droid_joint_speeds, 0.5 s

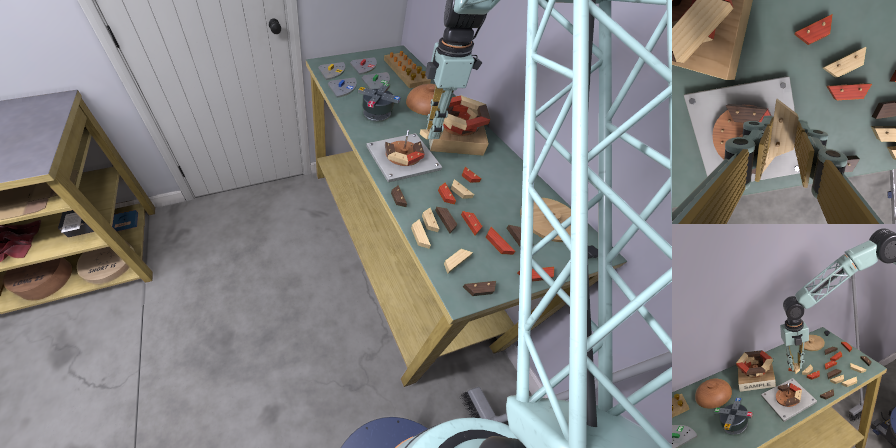R joints 1 53 74 -1 55 84, 965 -21 175, -3 -1 -100, -100 -9 3, 29. Torso joints 222. Base. Camera 55 217 795, 62 6 -78, 9 -100 0

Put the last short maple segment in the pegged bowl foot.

[-0.08, 0.35, -0.74, 0.00, 0.40, 0.96, 0.89, 0.000, 0.000, 0.000, 0.000]
